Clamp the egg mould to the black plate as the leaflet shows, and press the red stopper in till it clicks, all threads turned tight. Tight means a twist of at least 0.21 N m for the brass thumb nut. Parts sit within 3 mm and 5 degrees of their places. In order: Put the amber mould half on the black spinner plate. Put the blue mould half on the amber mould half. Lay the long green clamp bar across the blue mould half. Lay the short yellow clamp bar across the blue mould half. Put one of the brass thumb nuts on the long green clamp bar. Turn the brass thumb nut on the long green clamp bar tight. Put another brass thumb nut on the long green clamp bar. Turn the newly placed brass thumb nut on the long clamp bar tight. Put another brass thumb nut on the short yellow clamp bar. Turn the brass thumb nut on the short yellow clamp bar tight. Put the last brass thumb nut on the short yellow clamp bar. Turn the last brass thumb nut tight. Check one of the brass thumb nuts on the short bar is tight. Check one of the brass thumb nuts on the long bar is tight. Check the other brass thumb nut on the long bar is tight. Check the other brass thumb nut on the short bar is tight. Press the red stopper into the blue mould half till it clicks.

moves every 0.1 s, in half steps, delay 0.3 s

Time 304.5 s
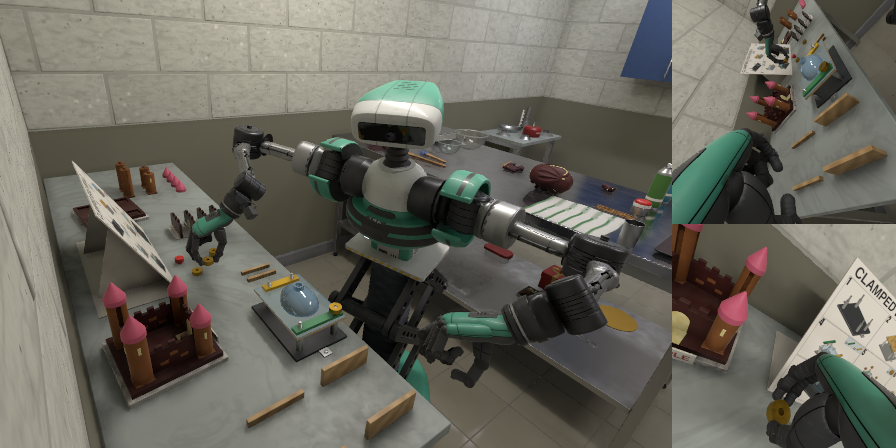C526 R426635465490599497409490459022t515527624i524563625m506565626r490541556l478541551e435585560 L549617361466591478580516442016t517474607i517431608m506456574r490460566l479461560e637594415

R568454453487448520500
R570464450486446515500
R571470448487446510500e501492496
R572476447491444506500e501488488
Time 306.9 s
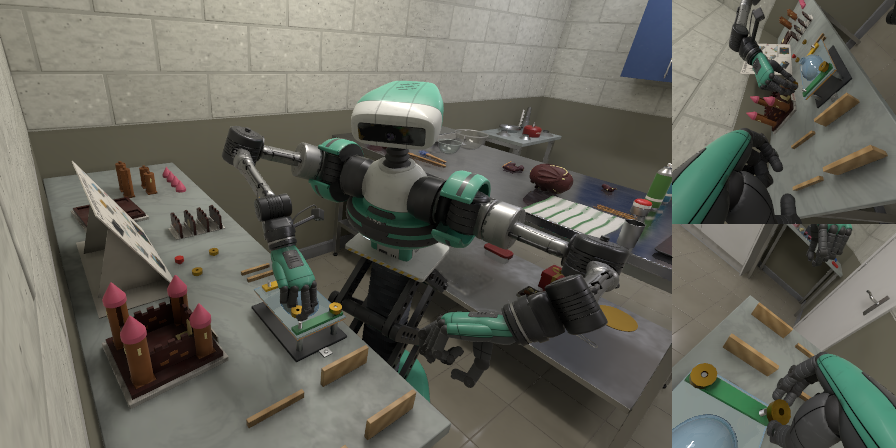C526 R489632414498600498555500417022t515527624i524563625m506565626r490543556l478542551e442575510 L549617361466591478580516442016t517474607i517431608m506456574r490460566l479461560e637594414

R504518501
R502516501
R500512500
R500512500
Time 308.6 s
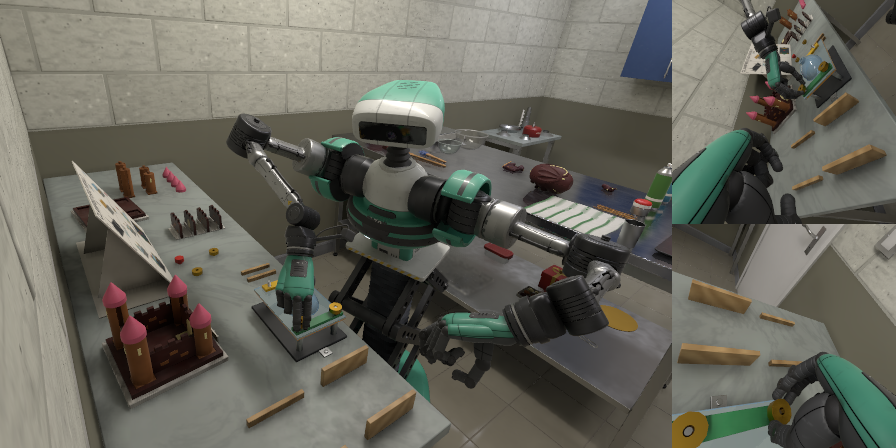C526 R491639413499600497491497400022t514528624i524563625m507566626r490543556l478542551e447567506 L550617360466591478580516443016t517474607i517431608m506456574r490460566l479461560e637593415

R499498502503610500500e573500432
R499498502500610500500
R502496501499610502500e561540438
R503496500499610502500e544580441 Le498502499
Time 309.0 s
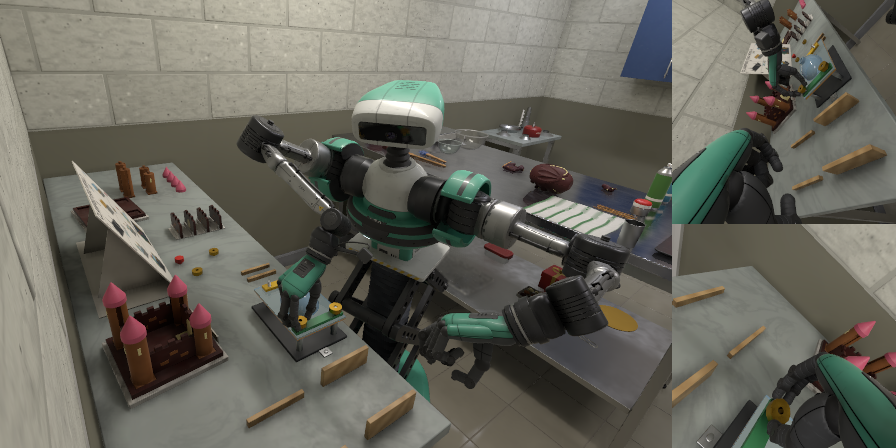C526 R491639413500600499423500436022t515528624i524563626m507566626r490543556l478542551e458565493 L550617360466591478580516443016t517474607i517431608m506456574r490460566l479461560e637593415

R503496500500608500500e540594447
R502498501500608500500e558548459
R502496501499584502500t503517496e559502474
R504494501499542502500
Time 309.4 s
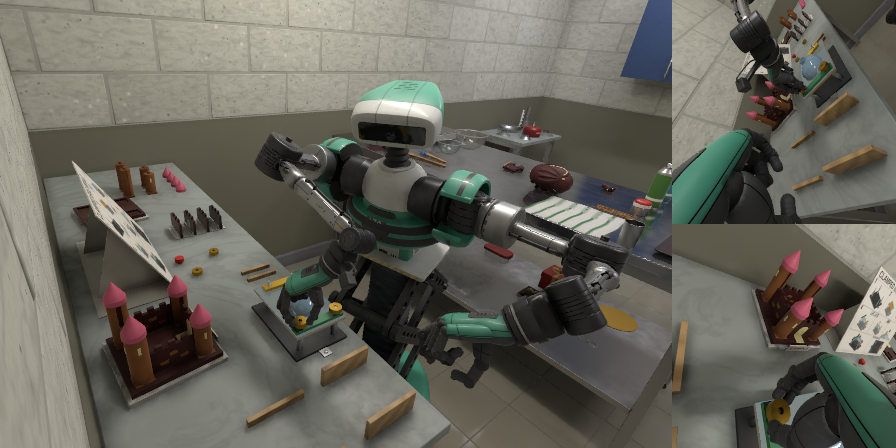C526 R491639413500600499401500513022t515528624i524563626m507566626r490543556l478542551e471574479 L549617360466591478580516442016t517474607i517431608m506456574r490460566l479461560e637594414

R503496500
Rt502516495i498490497
hold
R503496500498496499500t501508498i499495499m499493498
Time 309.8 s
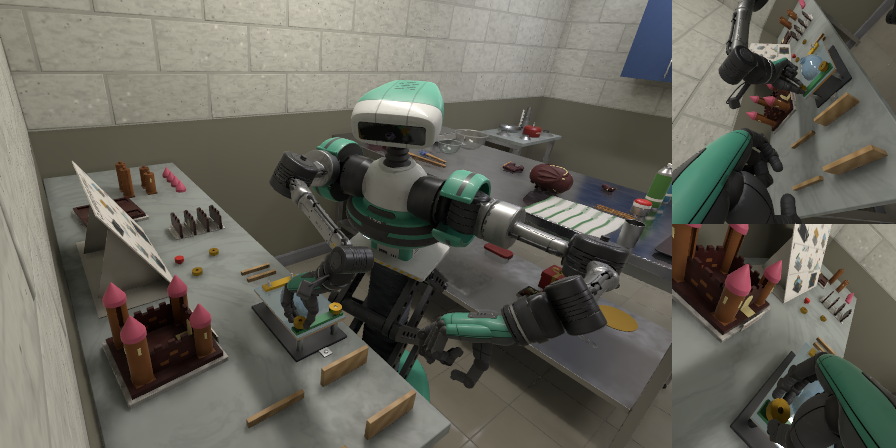C526 R491639413500600500425499566022t516528624i525564626m507566626r490543556l478542551e480580473 L549617360466591478580516442016t517474607i517431608m506456574r490460566l479461560e637593415

R503498500498494499500t499500500i500500501m500499500
R502498497498490499500t500499500i500501500m500501500
R502498497500484500500t500498500i500501499m500501499e494502501
R501500498500462500500t500498500i500501499m500501499e470510510
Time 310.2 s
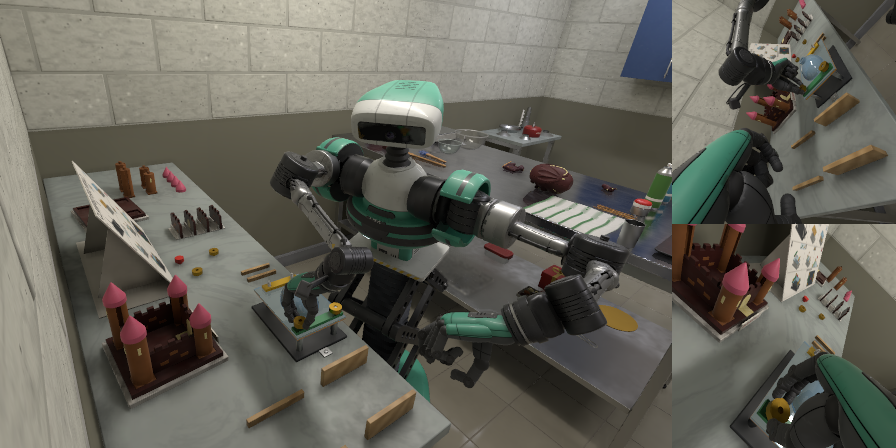C526 R490639413500600500425500566022t516528624i525564626m507566626r490543556l478542551e480580473 L549617361466591478580516442016t517474607i517431608m506456574r490460566l479461560e637593415

R500502497501426498500t500497500i500501499m500502499e444512521
R501502498501404498500t499494500i499507499m500505499r500498504l501498502
R500500500498398499500t499496500i499506500m499505499r500499504l500499502e435468544
R500498503498398499500i499504500m499502499r500498507l501498505
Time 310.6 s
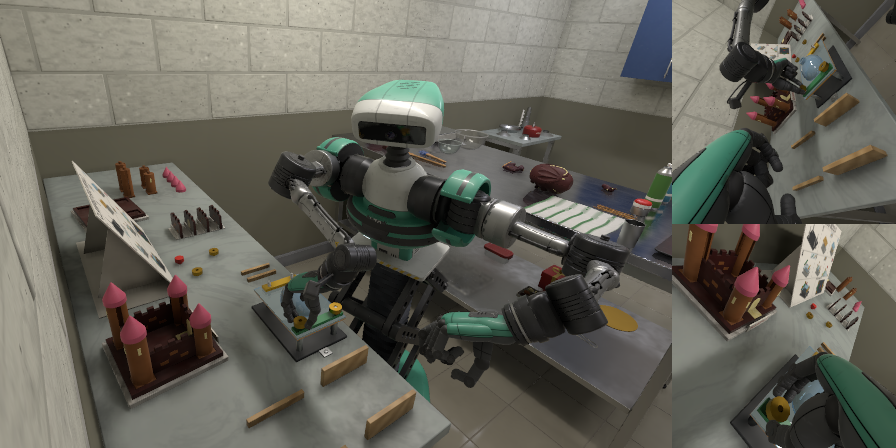C526 R491639413500600500416500555027t516526624i525568626m507569626r490543556l478542551e478580474 L550617361466591478580516442016t517474607i517431608m506456574r490460566l479461560e637593415

R499500504501398498500i499500500r500500504l500499503
R499500504503398500500m500498500r500500503l501498504
R498500503501398498500i500499500r500500502l501499503
R499500502501398498500r500500502e433506570
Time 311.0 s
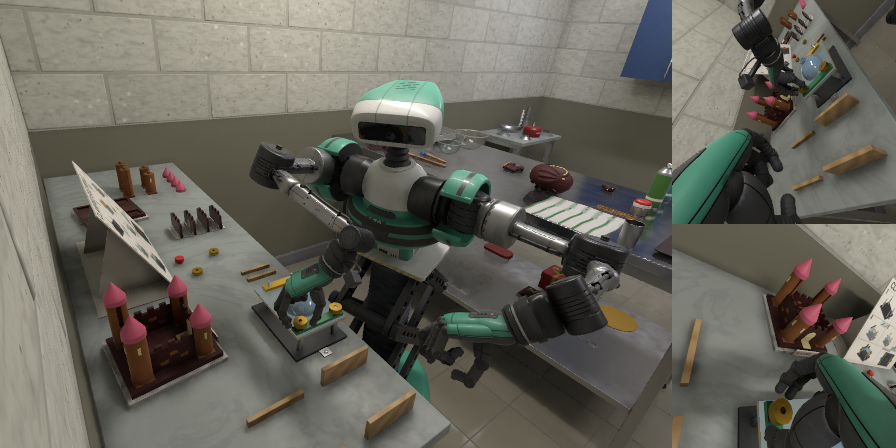C526 R491639413500600500401500483037t515522624i524573626m506574625r490541560l478540554e464576483 L549617361466591478580517442016t517474607i517431608m506456574r490460566l479461560e637593415

R499500502501398498500r500500502l500500502
R499500502500400497500
R499502502500402497500r500499501e458522556
R497500500500404497500r500499501
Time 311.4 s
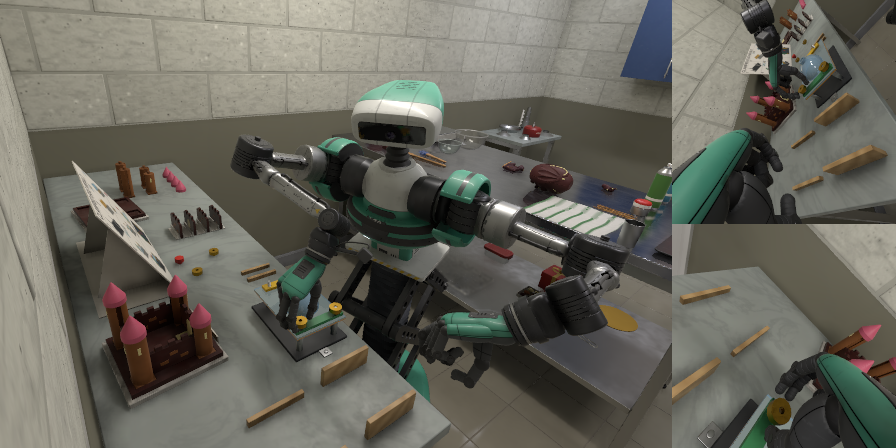C526 R491639413500600501441501419036t515521624i524572625m506572625r490541564l479539558e450576496 L549617361466591478580517442016t517474607i517431608m506456574r490460566l479461560e637593415

R497498498500410497500
R497500498500414497500
R500500497501414498500
R498500499501412498500e509568472
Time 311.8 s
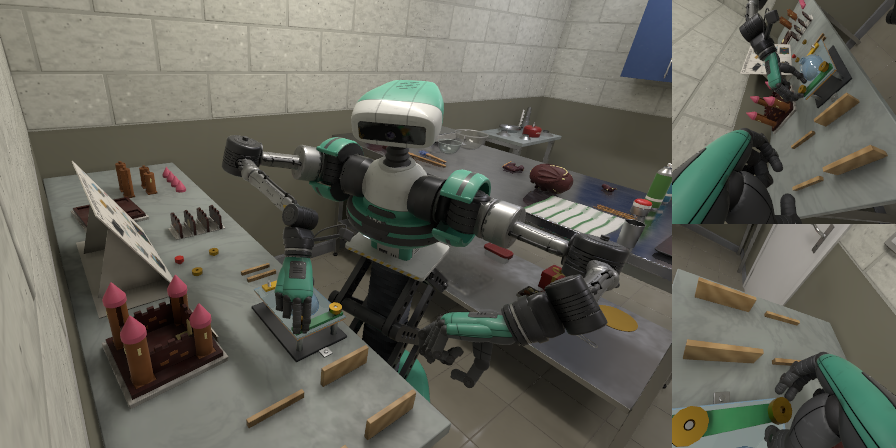C526 R491639414499600500511500401036t515521624i524572625m506572625r490541566l479538559e441581508 L549617361466591478580516442016t517474607i517431608m506456574r490460566l479461560e637593415

R498498499501406498500
R498500499501400498500
R500498497500398500500
R500500497500396500500e567500420
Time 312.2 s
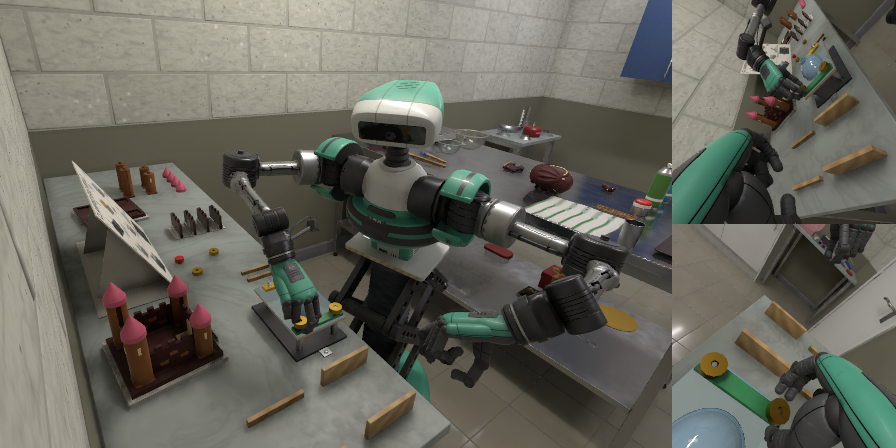C526 R490639413500600500569500428036t515521624i524572625m506572625r490540566l479539559e440592506 L549617361466591478580516442016t517474607i517431608m506456574r490460566l479461560e637593415

R500498497500396500500
R500496497500398500500e594480418
R501500498502406501500
R501498498500416503500e597472440
